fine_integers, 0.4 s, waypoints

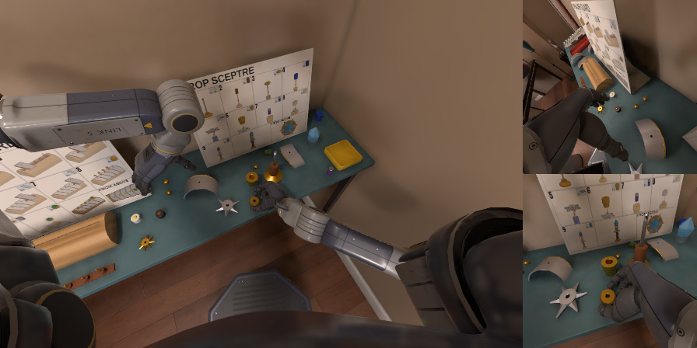R 385 -23 814, 14 64 -75, 98 -22 0, 21, tips 16 21 125, 15 71 126, 7 44 74, -10 40 66, -22 39 59. L 410 190 973, 11 -7 -99, 17 -98 9, 96, tips 15 12 123, 21 -106 124, 4 -106 125, -13 -107 122, -28 -104 102. Base. Camera 101 -9 1420, 53 -7 -85, -12 -99 0
38469,-2315,81393,-20232,-16130,-7591,2112,1587,2093,12479,1530,7052,12562,662,4357,7417,-981,3963,6603,-2173,3906,5916,40973,19000,97334,30423,2733,1524,9600,1504,1198,12309,2110,-10568,12423,397,-10622,12529,-1254,-10687,12156,-2812,-10439,10221,0,0,0

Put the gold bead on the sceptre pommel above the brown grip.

38492,-2308,81327,-20239,-16134,-7587,303,1532,3044,12255,1576,6088,12350,663,4358,7217,-981,4013,6403,-2115,3956,5817,40974,19010,97333,30413,2733,1510,9600,1504,1198,12309,2110,-10568,12423,397,-10622,12529,-1254,-10687,12155,-2812,-10439,10221,10,5,1
